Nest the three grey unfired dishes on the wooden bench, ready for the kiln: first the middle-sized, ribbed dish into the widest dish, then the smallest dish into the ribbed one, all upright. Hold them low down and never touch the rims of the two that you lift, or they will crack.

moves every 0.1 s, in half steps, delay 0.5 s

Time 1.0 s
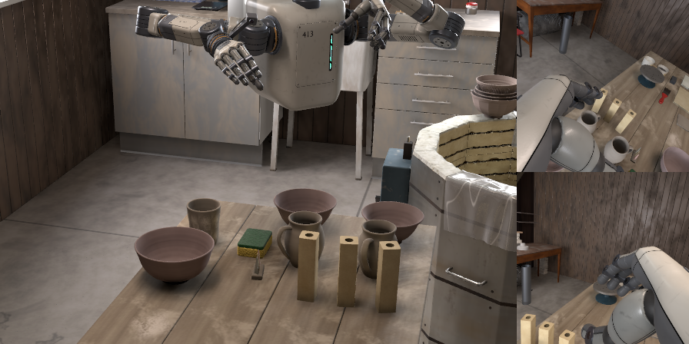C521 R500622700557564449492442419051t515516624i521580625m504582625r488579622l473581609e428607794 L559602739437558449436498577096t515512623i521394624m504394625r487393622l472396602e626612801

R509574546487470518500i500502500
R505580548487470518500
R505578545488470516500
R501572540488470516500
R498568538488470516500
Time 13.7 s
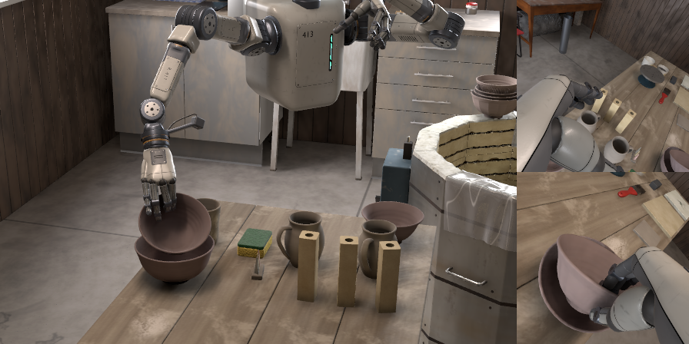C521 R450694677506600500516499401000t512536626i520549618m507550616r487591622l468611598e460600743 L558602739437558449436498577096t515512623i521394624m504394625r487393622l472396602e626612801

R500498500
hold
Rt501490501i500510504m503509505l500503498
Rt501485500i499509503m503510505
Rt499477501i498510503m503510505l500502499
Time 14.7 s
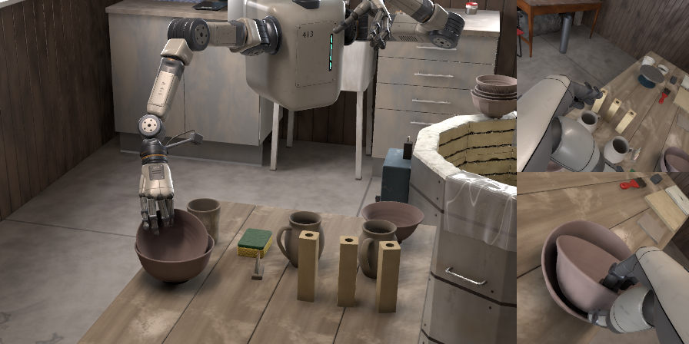C521 R449700678506600499515498401016t513526627i520555621m509559621r487591622l468614596e457604744 L559602739437558449436498577096t515512623i521394624m504394625r487393622l472396602e626612801

Rt498485493
Rt499493496i500501501
Rt499493496i500501500
Rm499500500
hold
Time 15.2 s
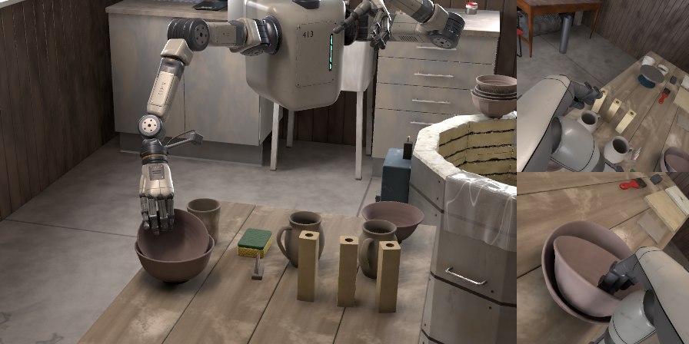C521 R449700678506600499515498401065t507481619i521560624m506562625r487591622l468612597e457604744 L559602739437558449436498577096t515512623i521394624m504394625r487393622l472396602e626612801

hold
R500498500 L500498500
Re507498497 Le497502498
Re508500499 Le495506497
Re509504501 Le495508497
Re509504504 Le492508497
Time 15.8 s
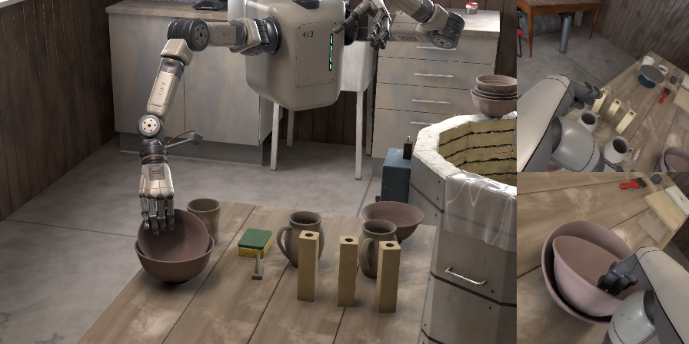C521 R449700678506600499515498401074t506473615i521562625m504561625r487591622l468611598e457604744 L559602739437558449436498577096t515512623i521394624m504394625r487393622l472396602e626612801

Re510506503 Le491510496
Re512506504 Le491512496
Re512508504 Le491512496
Re514508505 Le490512497
Re515510503 Le490512497
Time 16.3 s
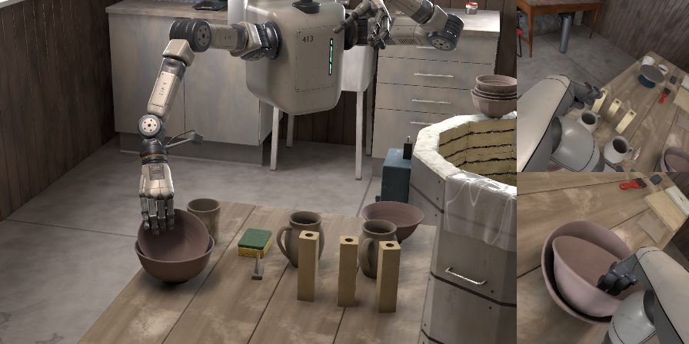C521 R449700678506600499515498401074t506473615i521562625m504561625r487591622l468611597e459605744 L559602739437558449436498577096t515512623i521394624m504394625r487393622l472396602e625614800

Re515510503 L501502498e490512497
Re514510505 Le491512499
R502500501e512510504 L500500500e491510499
Re508508503 Le493506500
R500502500
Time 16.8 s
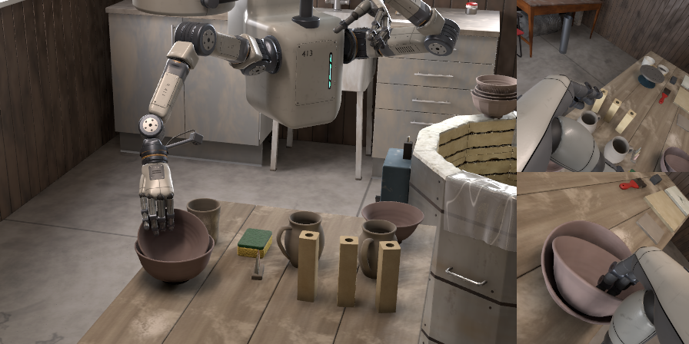C521 R449700678506600499515498401074t506473615i521562625m504561625r487591622l468612597e462608745 L558601740436558449436498577096t515512623i521394624m504394625r487393622l472396602e623617799

R500502500
hold
hold
hold
R499512502500488503500
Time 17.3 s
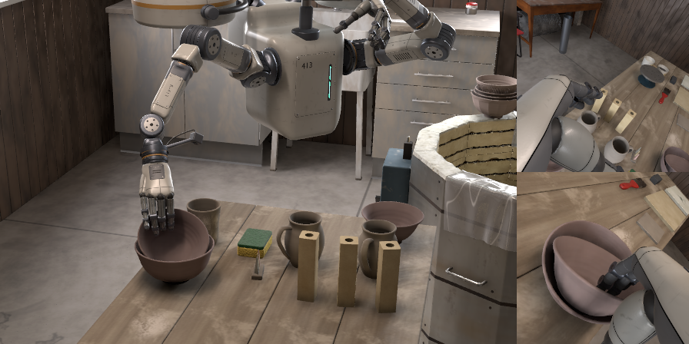C521 R449700678506600499515498401074t506473615i521562625m504561625r487591622l468612597e464610746 L558601740436558449436498577096t515512623i521394624m504394625r487393622l472396602e621619799

R500524503503478507500
R500530503501474508500
R500528503500474507500
R498526503492482501500
R497526500482490497500
R501526496479496495500
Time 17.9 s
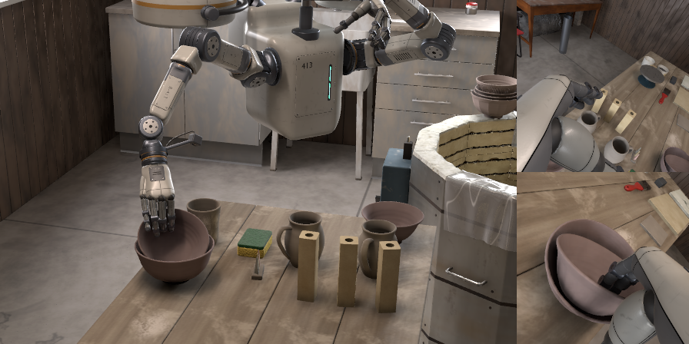C521 R449703678504600500523500403074t506473615i521562625m504561625r487591622l468612597e463612745 L559601740436558449436498577096t515512623i521394624m504394625r487393622l472396602e621619799

R501526491480498493500
R502526487483500493500m501499500
R503522482487500494500
R506518482489500495500
R504516483491500496500
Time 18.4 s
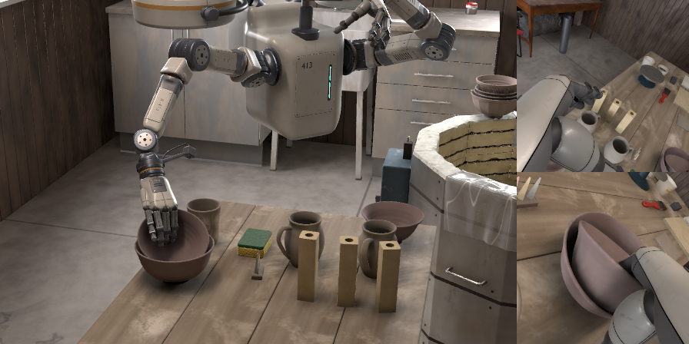C521 R449709678503600492537492407074t506473615i521562625m504561625r487591622l468612597e457618747 L559602740436558449436498577096t515512623i521394624m504394625r487393622l472396602e621619799

R501510491m499500500
hold
Rm499501500
Rm499502500
hold
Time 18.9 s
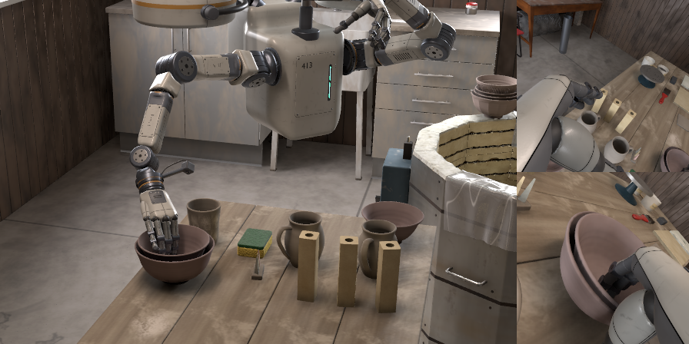C521 R450716673509597478537477410074t506473615i521562625m505560625r487591622l468612597e448629751 L559602739436558449436498577096t515512623i521394624m504394625r487393622l472396602e621619799

Rm500503501e495502507
Rm501502501e485510514
Rm502500501e483512517
R500502500m502498500e484514516
Rm501497500e484516516
Rm500496500e486514517
Rm499496499e487514515
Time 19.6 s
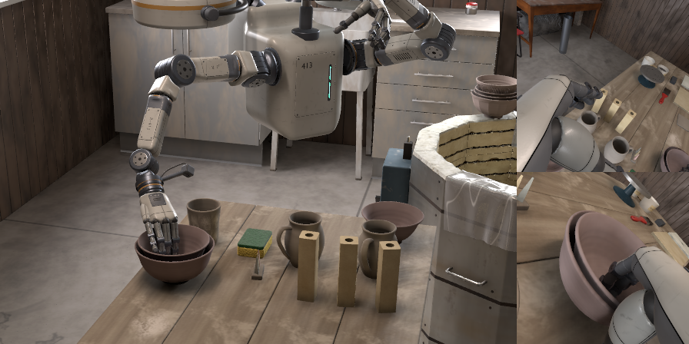C521 R450716673509597478537476410075t506473615i521562625m503562625r487591622l468612597e447630751 L559602739436558449436498577096t515512623i521394624m504394625r487393622l472396602e621619799

R499504502m498496499
Rm498498499e490516510
Rm498501499e488516516
Rm499504500 L498500499
R499504502m500506501e496510509
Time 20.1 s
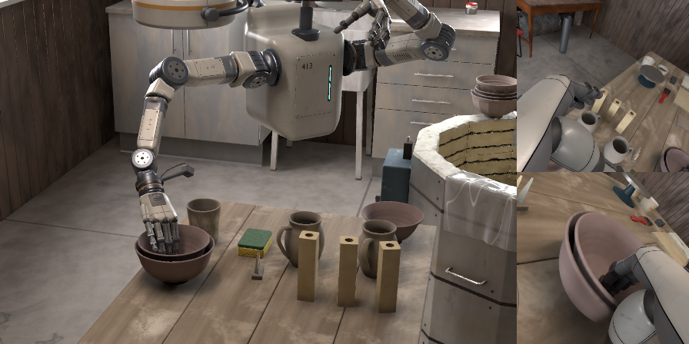C521 R450716673509597477537476410074t506472615i521562625m505560626r487591622l468612597e442635756 L559602740436558449436498577096t515512623i521394624m504394625r487393622l472396602e621619799

R499502502m502507502e495512511
Rm502506503e493512510 Le498500499
Ri500498500m503502502
Rm502497501
Ri500499500m501493500e497508505 Le500500500
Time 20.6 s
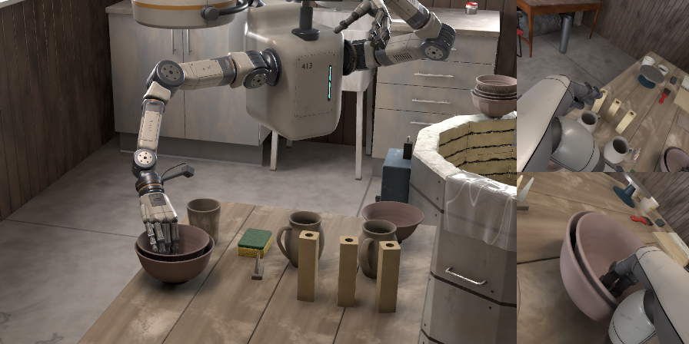C521 R450716673509597478537476410074t506472615i521563625m502560624r487591622l468612597e440638759 L558602739436558449436498577096t515512623i521394624m504394625r487393622l472396602e621620799

Ri500501500m499492499
Ri500501500m498491497
Rm498492496
Rm498496496
Rm499500498e500506503
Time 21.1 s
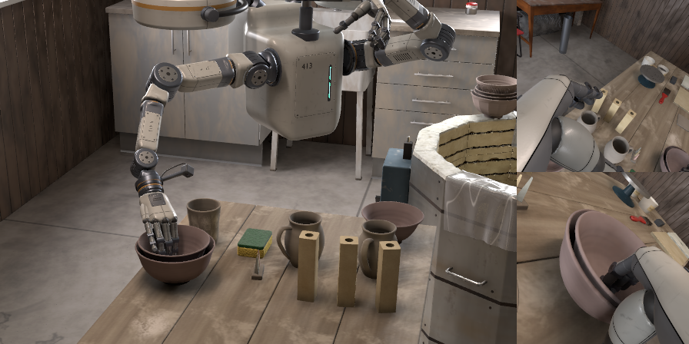C521 R450715673509597477537476410076t506472615i521561625m506565627r487591622l468612597e439640761 L559602739436558449436498577096t515512623i521394624m504394625r487393622l472396602e621620799

R499504502m499504500
Rm501507502
Rm502510504
Ri500499500m502503502
Ri499498500m501498500
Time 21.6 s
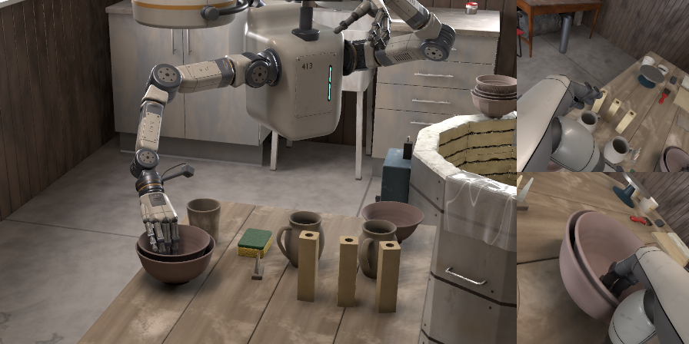C521 R450716673509597477537476410072t506472615i521562625m503557623r487591622l468612597e438641761 L559602739436558449436498577096t515512623i521394624m504394625r487393622l472396602e621620799

Ri499497501m500493500e497506505 Le501500498
Ri499497500
Ri500497500m499493500
R500502503t508517509i501513500m499508500r500495500l503491506
R496482509t509527509i501517499m500517499r500489500l504484510e491490516 Le501500498
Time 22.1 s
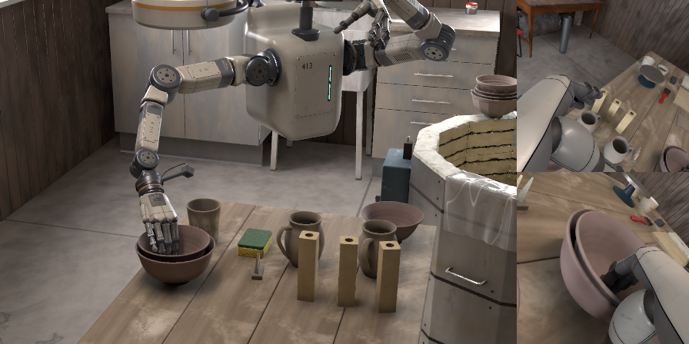C521 R450716673509597477537475410077t506472615i521563625m504565626r487591622l468612597e438641761 L558602739436558449436498577096t515512623i521394624m504394625r487393622l472396602e621620799

R494456513r500489500e483478527
R493420517500502500500t503517502r500495500l502490505e477464543
R491404523t501514500i500502500r500495500l500488503e479452547
R493398517t500514500l500489502e487450540
R501400513501500498500t500514500l500488501
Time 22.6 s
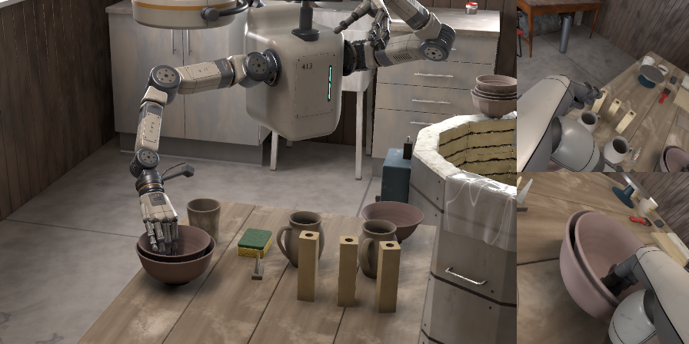C521 R450715673509597478537476410070t510480619i521566626m504563626r488588622l470607601e438641762 L559602739436558449436498577096t515512623i521394624m504394625r487393622l472396602e621620799

R522414518498496496500t500507500i500496500m500498500l500493500
R545432530492492494500t500504500i500500501m500500501
R565458539484486488500t500507500i500496500m500498500e485494548
R576480545479482485500t501518498i500492499m500496499
R585494546477480484500t500501501i500501500m500501500
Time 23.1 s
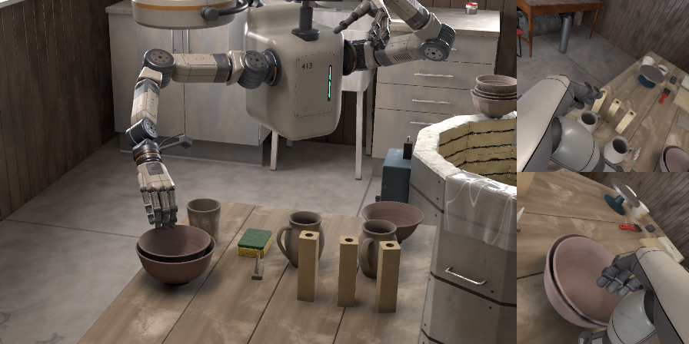C521 R449693677508597477537476410052t515510624i521577625m504577625r488577622l472584609e433629773 L558602739436558449436498577096t515512623i521394624m504394625r487393622l472396602e621620799

R588500548479480485500t500495500m500502500
R591502548479478485500
R592502546479480485500t500496500
R594502544479480485500
R592504543479480488500
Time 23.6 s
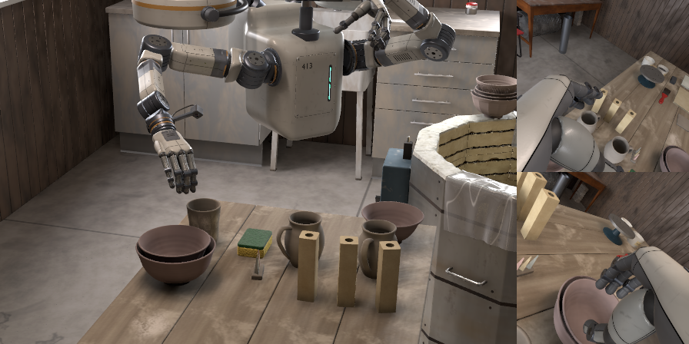C521 R464679687520592466543461419031t515526623i521570625m504573625r488577622l472579609e430628785 L558602739436558449437498577096t515512623i521394624m504394625r487393622l472396602e621620799

R596504541483482490500
R598504538489484492500
R598506535495488497500
R600504532500492500500e507474439
R601504530503494502500e514462419
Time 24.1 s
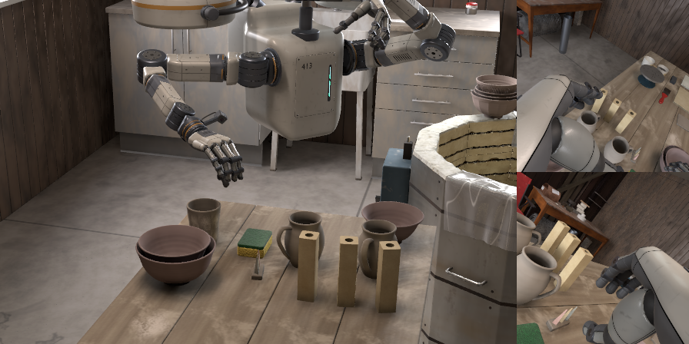C521 R490679699539580454550440438044t515517624i521576626m504576625r488577622l472579609e427643793 L558602739436558449436498577096t515512623i521394624m504394625r487393622l472396602e621620799

R602504529503494502500e523474409
R601508527502494504500
R601508527502494504500
R602510529503494502500
R598516528503494502500
